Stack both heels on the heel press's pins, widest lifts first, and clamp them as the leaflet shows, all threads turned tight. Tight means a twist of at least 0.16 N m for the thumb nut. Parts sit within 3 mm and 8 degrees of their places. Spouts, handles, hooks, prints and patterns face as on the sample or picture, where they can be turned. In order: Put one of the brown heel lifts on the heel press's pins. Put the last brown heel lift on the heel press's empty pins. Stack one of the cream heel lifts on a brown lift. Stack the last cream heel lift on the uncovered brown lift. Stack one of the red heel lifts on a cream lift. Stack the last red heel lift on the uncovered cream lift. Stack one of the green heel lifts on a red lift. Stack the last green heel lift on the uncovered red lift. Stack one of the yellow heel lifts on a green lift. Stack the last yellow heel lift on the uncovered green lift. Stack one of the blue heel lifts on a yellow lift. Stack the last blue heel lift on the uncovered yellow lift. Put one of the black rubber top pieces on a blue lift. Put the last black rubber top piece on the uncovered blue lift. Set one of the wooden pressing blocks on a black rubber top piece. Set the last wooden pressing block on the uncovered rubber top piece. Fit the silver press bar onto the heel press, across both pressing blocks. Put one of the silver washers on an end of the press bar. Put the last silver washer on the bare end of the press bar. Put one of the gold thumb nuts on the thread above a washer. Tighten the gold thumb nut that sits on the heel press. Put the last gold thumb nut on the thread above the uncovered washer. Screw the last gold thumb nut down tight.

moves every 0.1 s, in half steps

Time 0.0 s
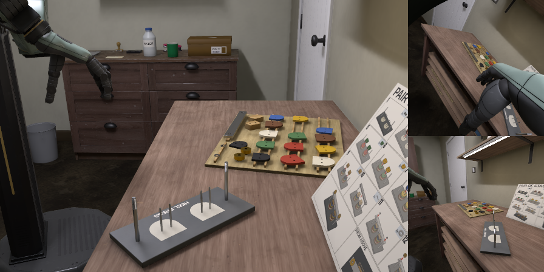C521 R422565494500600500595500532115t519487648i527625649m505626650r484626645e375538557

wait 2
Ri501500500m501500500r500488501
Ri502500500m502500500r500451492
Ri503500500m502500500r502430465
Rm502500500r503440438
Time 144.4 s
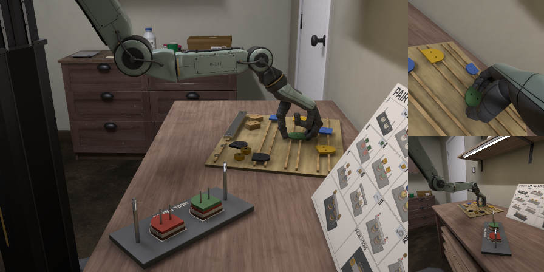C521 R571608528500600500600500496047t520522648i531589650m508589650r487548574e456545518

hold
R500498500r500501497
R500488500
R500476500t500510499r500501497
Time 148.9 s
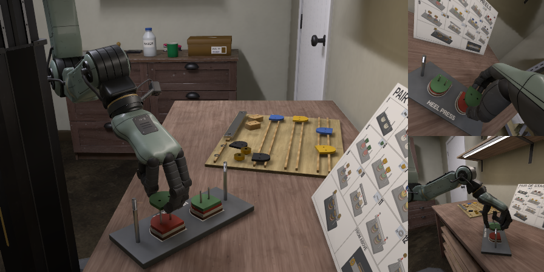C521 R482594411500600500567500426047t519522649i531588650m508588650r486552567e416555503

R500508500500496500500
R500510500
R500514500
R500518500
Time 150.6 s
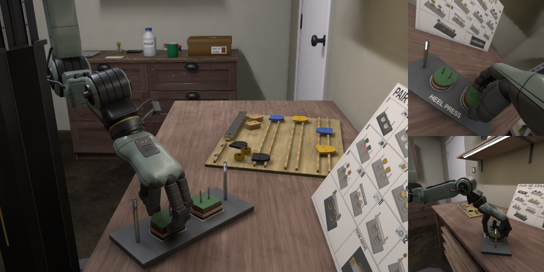C521 R482604411500600500568500427051t519521649i531591650m508591650r486552567e416555504

Rt500497500i500503500m500503500
Rt500495500i500506500m500507500r500499503
R500500500i500505500m500505500r501497507
Ri500502500r501497508
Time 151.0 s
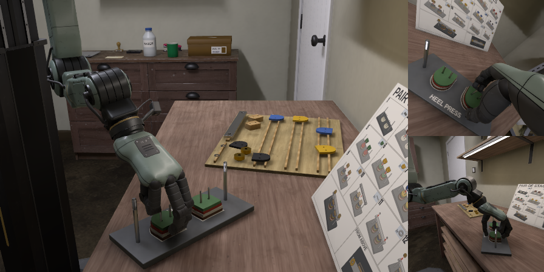C521 R482604411500600500568500427061t519516649i531596650m508597650r486550572e416555504

R500498500r501498508
R500486500r500499506
R502472501
R503454503500498500500
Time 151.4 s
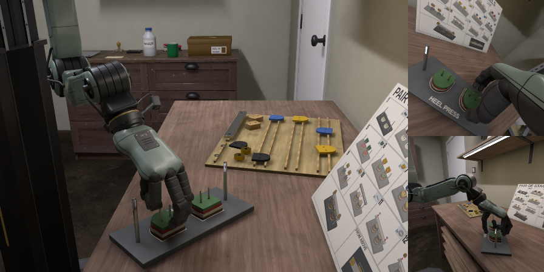C521 R482600411500600500568500427061t519516649i531596650m508597650r487548579e416555504

R506440508
R516432522500498500500
R524432537500498500500
R535442554502496501500
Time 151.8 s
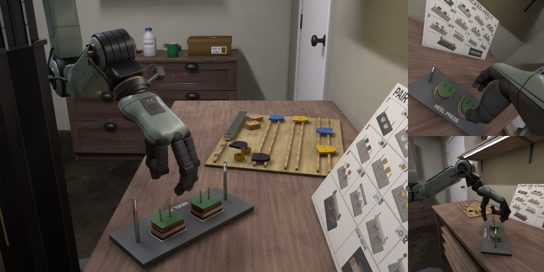C521 R486585417500600499570499428061t519516649i531596650m508597650r487548579e416555504

R544454571502494501500
R552470580500492500500
R557484587501492498500
R557496590503492500500
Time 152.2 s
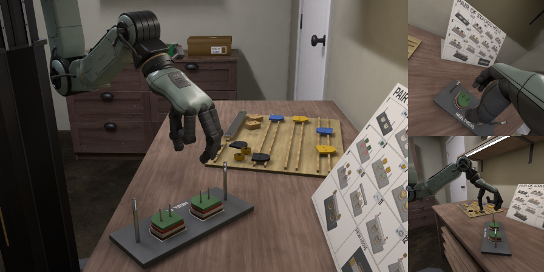C521 R498579436500600499573500432061t519516649i531596650m508597650r487548579e416555508

R557504587502492501500
R557508587501492498500
R558510588501492498500
R557510590501492498500
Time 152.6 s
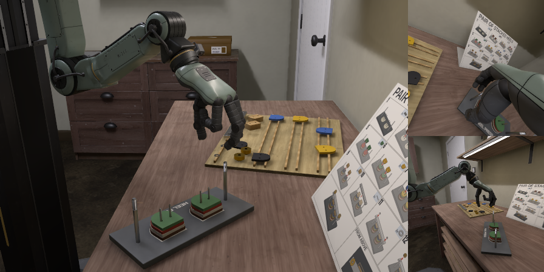C521 R510581456500600499577500436061t519516649i531596650m508597650r487548579e415555511

R557508590501492498500
R557508587501490498500
R557510587503492500500
R557510587503492500500
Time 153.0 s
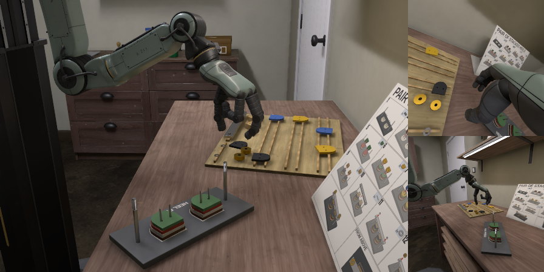C521 R523583476500600500581500441061t519516649i531596650m508597650r487548579e418555511

R558508588501492498500
R558508588501492498500
R556510588501492498500
R556510588501492498500
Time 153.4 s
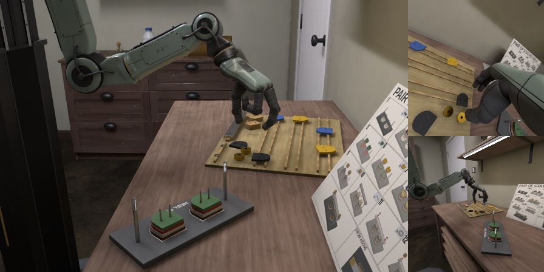C521 R535585496500600499584500446061t519516649i531596650m508597650r487548579e425555513

R558508588501492498500
R558508588502492501500
R557508587502492501500
R557508587501492498500
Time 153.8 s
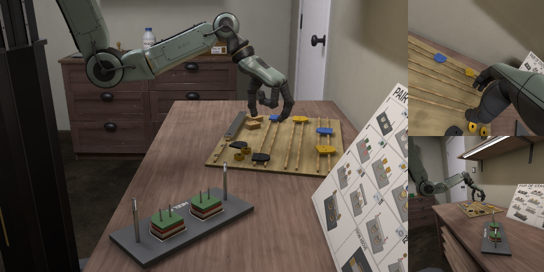C521 R548587516499600499587500451061t519516649i531596650m508597650r487548579e436552516

R556508588501492498500
R557508590501492498500
R557508587501492498500
R557508587501492498500
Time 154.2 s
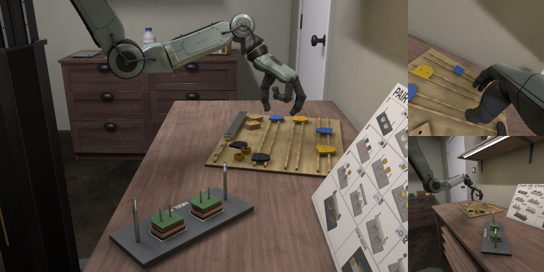C521 R561589536500600499590500457061t519516649i531596650m508597650r487548579e448548523

R557510587501492498500
R557510587501492498500
R555512586501492498500
R554516581501492498500
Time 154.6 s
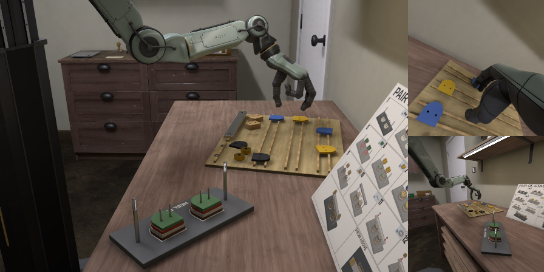C521 R573592555499600499593500462061t519516649i531596650m508597650r487548579e462540532

R550520576501492498500
R543524564501494498500
R533526550501496498500
R521524531
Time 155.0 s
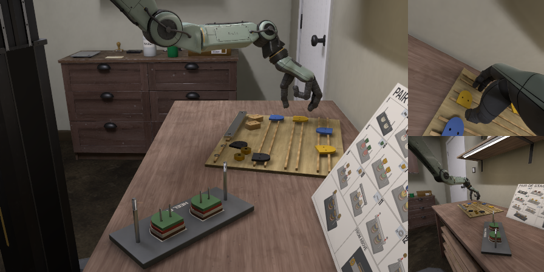C521 R582597569499600499594500466061t519516649i531596650m508597650r487548579e473529541

R509518514501498498500
R504512501
R501506498
R501502498
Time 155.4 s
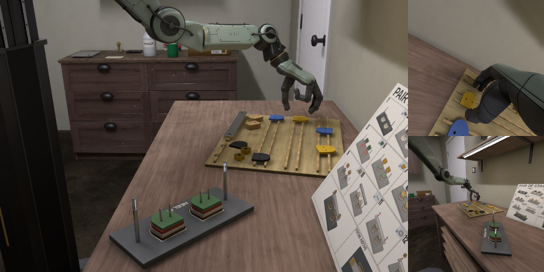C521 R583599570500600500594500467061t519516649i531596650m508597650r487548579e475527542

R500502500
hold
hold
hold
R501486498t500501500m500499499
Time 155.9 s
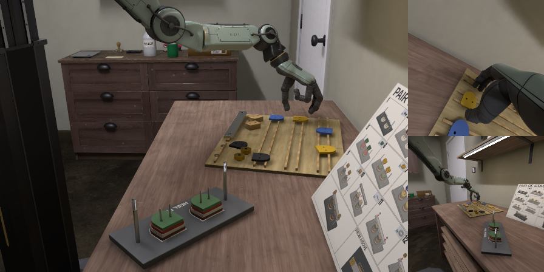C521 R583599570500600500594500466061t519516649i531596650m508597650r487548579e475527542

R500474497
R499468486
R501470469500498500500
R502476446
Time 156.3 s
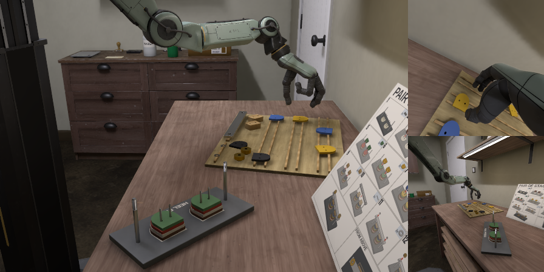C521 R583593565500600500595500467060t519516649i531596650m508595649r487548579e473529540

R503482423500498500500
R504490405500496500500
R504494395500496500500
R504500392500496500500
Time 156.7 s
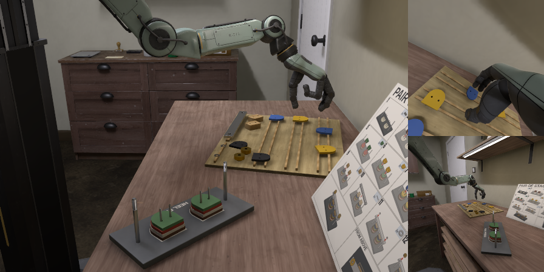C521 R584590544500600500595500470060t519516649i531596650m508595649r487548579e470534530

R504502392500496500500
R505506390499496502500
R505508390499496502500
R504514395500496500500
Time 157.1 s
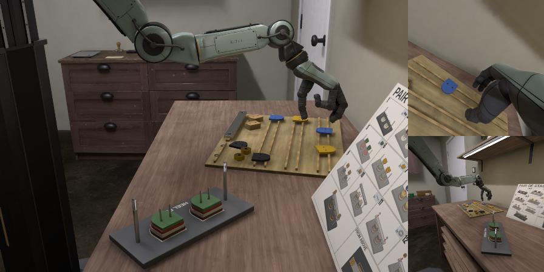C521 R585592519500600500596500473060t519516649i531596650m508595649r487548579e469536519

R503518402
R501522416498498499500
R503524436498498499500
R502524462500498500500
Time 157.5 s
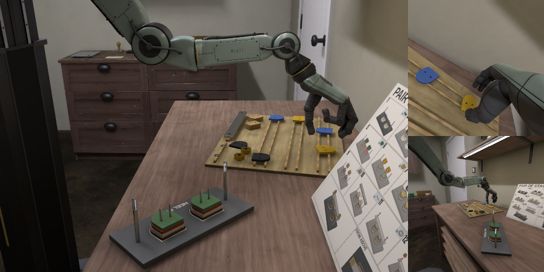C521 R586597503500600500597500475060t519516649i531596650m508596649r487548579e470536511

R500518484
R500512494
R498508499
hold
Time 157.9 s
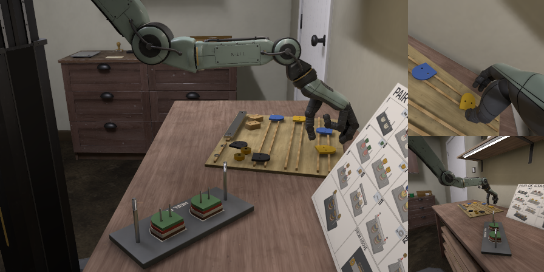C521 R586600501500600500597500475060t519516649i531596650m508596649r487548579e470536510

R500500500
hold
hold
R500510500
R497522500
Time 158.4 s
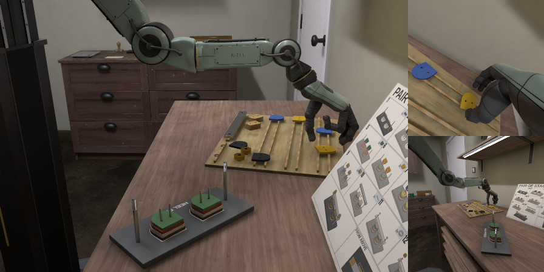C521 R586601501500600500597500475060t519516649i531596650m508596649r487548579e470536510

R497528500
R499530502
R500524500
R500518500
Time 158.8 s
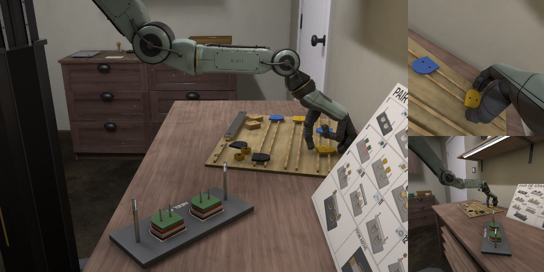C521 R586607501500600500597500475060t519516649i531596650m508596649r487548579e471536510

hold
R500502500
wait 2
Rt500502500i500498500m500499500
Rt500505500i500495500m500496500
Ri500495500
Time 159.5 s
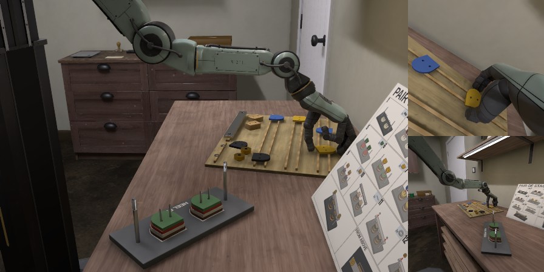C521 R586608501500600500597500475057t519518649i531594650m508594649r487548579e471535510

Rt500505500i500495500m500496500
Rt500504500i500495500m500496500
Rt500504500i500495500m500496500
Rt500499500i500499500m500496500
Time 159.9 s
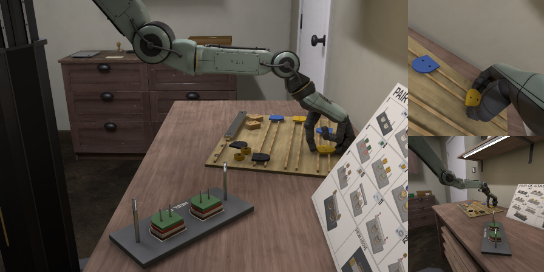C521 R586608501500600500597500475047t519522649i531589650m508589649r487548579e471535510

Rm500496501
Rt500502500i500498500m500501500
Rt501507499i500496499m500500499r500501499
Rt501512498i499495499m500498498r500500497
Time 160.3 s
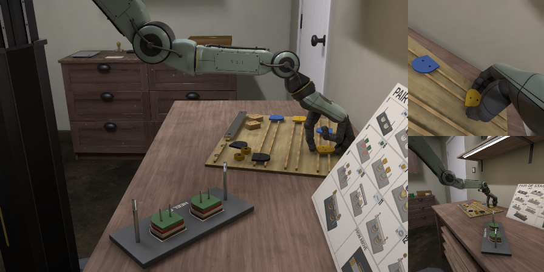C521 R586608501500600500597500475047t519522649i531588650m508588650r487548579e471535510

Ri499494499m500496499r500500496
hold
Rr500500497
Rm500496499r500500497
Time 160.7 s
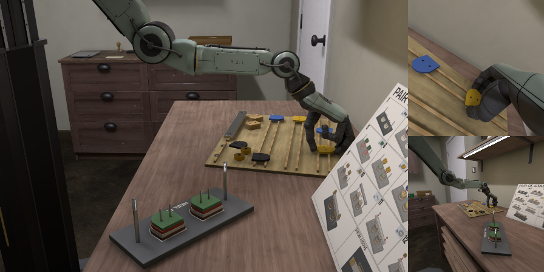C521 R586608501500600500597500475045t519524648i531588650m508588649r487548575e471535510

Rr500500497
Rr500501497
R500498500r500501497
R500490500e500490500
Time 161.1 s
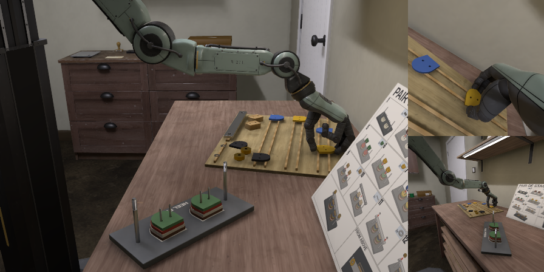C521 R586608501500600500597500475045t519524648i531588650m508587649r487549571e471535510

R500476500r500501497e500474500
R500460500e500462500
R500450500e499460502
R500450500r500502499e497462500
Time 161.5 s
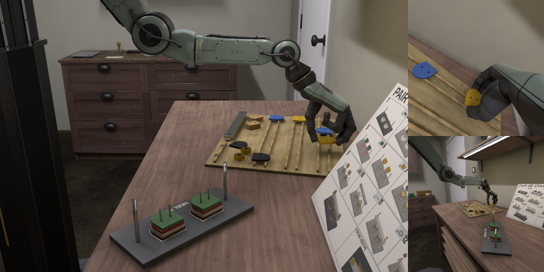C521 R586600501500600500597500475045t519524648i531588650m508587649r487550568e471528510

R500458500e499462502
R500462500e500460500
R500464500e500460500
R500474500e503460500
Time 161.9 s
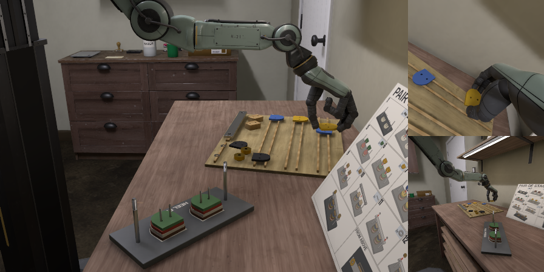C521 R586590501500600500597500475045t519524648i531588650m508587649r487552567e471520510

R498490499e503476500
hold
R500500500
hold
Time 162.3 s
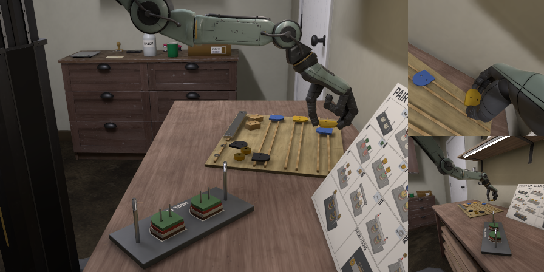C521 R586589501500600500597500475045t519524648i531588650m508587649r487552567e471517510

hold
R491496498500496500500
R481490494500490500500
R468486488500484500500
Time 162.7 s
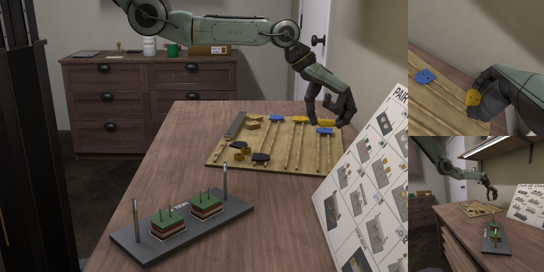C521 R584588501500600500598500479045t519524648i531588650m508587649r487552567e468518509

R456482480500478500500
R443478474500472500500
R435476467500468500500
R431476461500464500500
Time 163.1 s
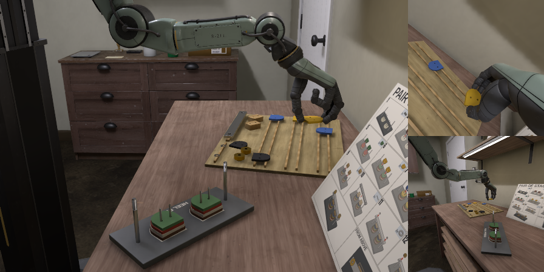C521 R572583495501600499600499499045t519524648i531588650m508587649r487552567e457525506

R429476457500464500500
R427478452499464502500
R428480448500462503500
R428482442500462503500t499509499
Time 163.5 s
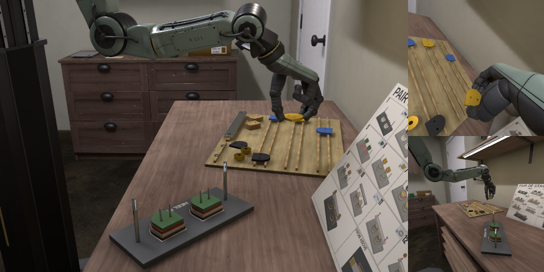C521 R556578485502600499596499528045t519524648i531588650m508587649r487552567e447529501

R428484437499464502500
R427486431499464502500
R428488427500464503500
R430492423500464503500
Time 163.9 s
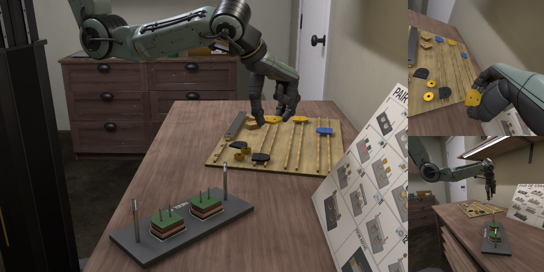C521 R540575470503600498585499553045t518523648i531587650m508587649r487552567e443529494

R431496418500464503500
R435500414499464502500
R437502411497466503500t502510499
R441506409497466503500
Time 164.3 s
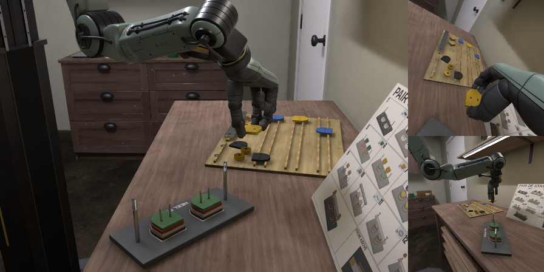C521 R526575451503600498567499574045t518523648i531587650m508587649r487552567e444526483

R444510409497466503500
R447514409497464503500
R451518410497464503500
R458522418497466503500
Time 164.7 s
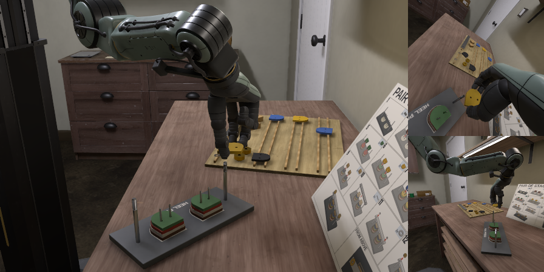C521 R515577434504600497547500588045t519524649i531587650m508587649r487552567e448518469

R464524429496466502500
R471524442496464502500
R476522455496464502500
R481520470496464502500
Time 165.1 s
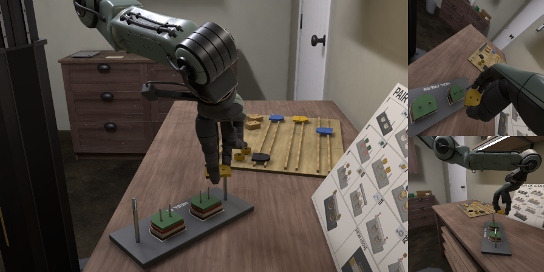C521 R507584418505600497518503598045t519524649i531587650m508587649r487552567e454506455

R483520486496464502500
R486518498496464502500
R486516509496464502500
R489512519496464502500
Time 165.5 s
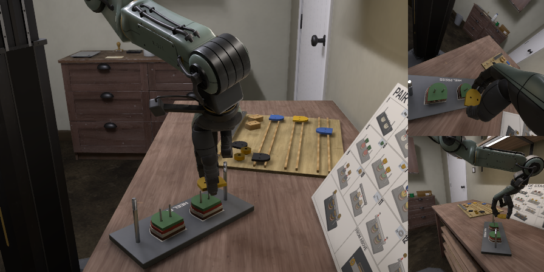C521 R504588417505600496490505599045t519524649i531587650m508587649r487552567e459500452

R488512529496464502500
R489508533497466503500
R488508535497470503500
R491508532499476502500
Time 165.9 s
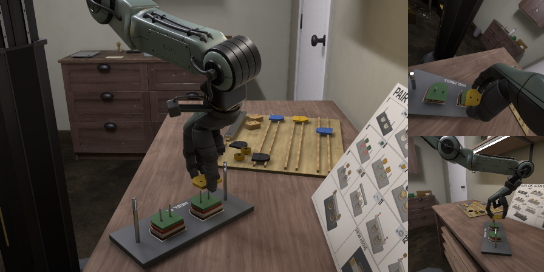C521 R501590423506600494464507593045t519524649i531587650m508587649r487552567e458507461

R493510526499482502500
R498510514499490502500
R499512507500496500500
R499508502
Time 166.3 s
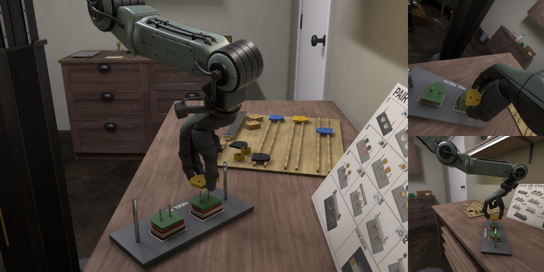C521 R501592427506600494456508589045t519524649i531587650m508587649r487552567e458510464

R499506502
R500502500
hold
hold
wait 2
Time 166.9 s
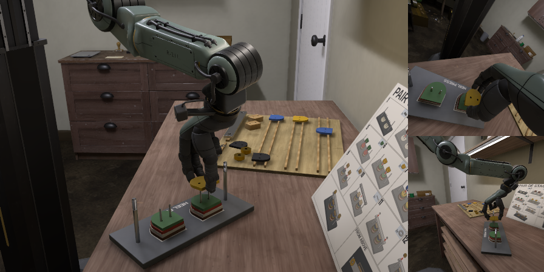C521 R500593427506600494456508589045t519524649i531587650m508587649r487552567e458510464

R501504498
R504510498500502500500
R503512500
R500514500
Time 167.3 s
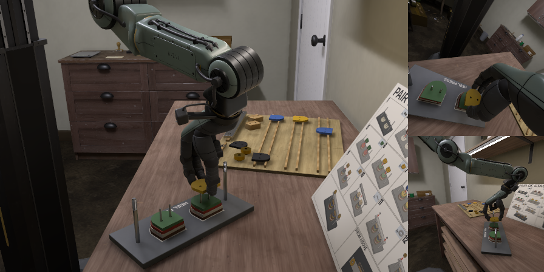C521 R501595427506600494457508590045t519524649i531587650m508587649r487552567e459509463

R500520500
R500526500
R500526500
R500522500
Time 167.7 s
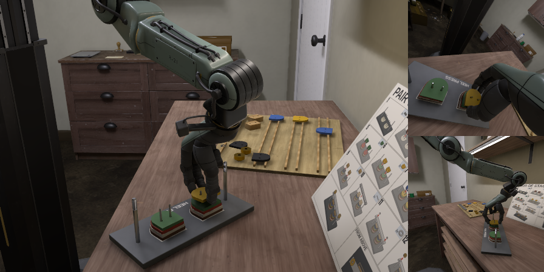C521 R501600427506600495457507590045t519524649i531587650m508587649r487552567e461506461

R501512498
hold
hold
Rt501507499i500495499m500497500
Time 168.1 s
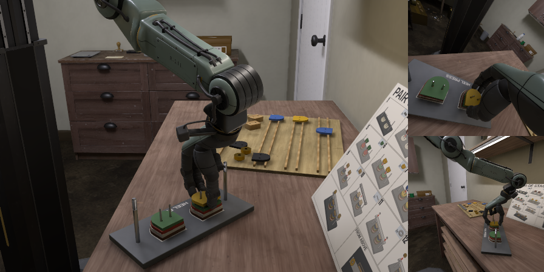C521 R501602427506600494457508590045t519524649i531588650m508587649r487552567e462504460

Rt500502500i500498500m500499500
R500500500t500499500i500501500m500501500
hold
Rt500499500i500501500
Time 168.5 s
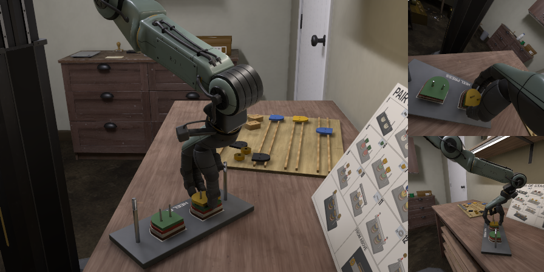C521 R501602427506600494457508590048t519522649i531589650m508589650r487552567e462504460

Rt500499500i500501500m500501500
Rt500497500i500503500m500503500
Rt500494500i500507500m500507500r500499503
Rt501495500i500505500m500505500r500499506
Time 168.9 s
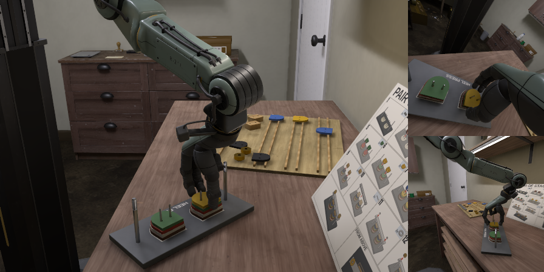C521 R501602427506600494457508590056t518518649i531594650m508594650r487551569e462504460

Rt501497500r500499506
Rr500499507
Rr500499505
R500498500r500498505
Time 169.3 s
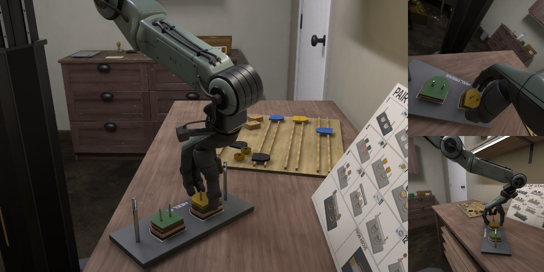C521 R501602427506600494457508590059t519516649i531595650m508595650r487550577e462504460

R500488500
R500478500500502500500
R499476502500510500500
R500476503501518498500
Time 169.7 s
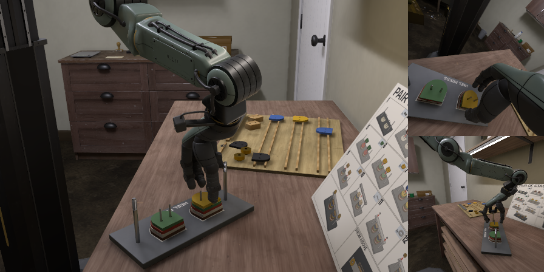C521 R501597427506600494461508592059t519516649i531595650m508595650r487548579e459508462

R502476507503524500500
R504472511503530500500
R507472517503534497500
R509472524503538497500
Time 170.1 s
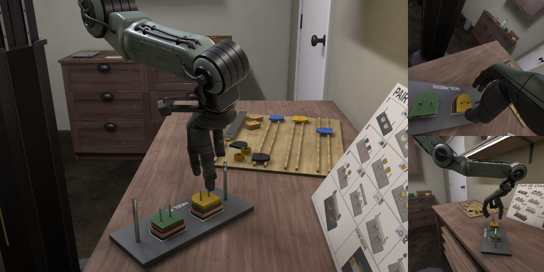C521 R502591430506600494485506599059t519516649i531595650m508595650r487548579e453514466

R511474530503538500500
R514476536504536498500
R519478546503538497500
R522480554503538497500
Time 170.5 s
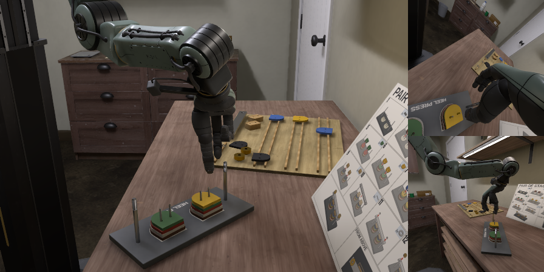C521 R506585439505600494514505599059t519516649i531595650m508595650r487548579e447521473

R529482568504536498500
R535484581504536498500
R542488592504534498500
R545492598503530500500
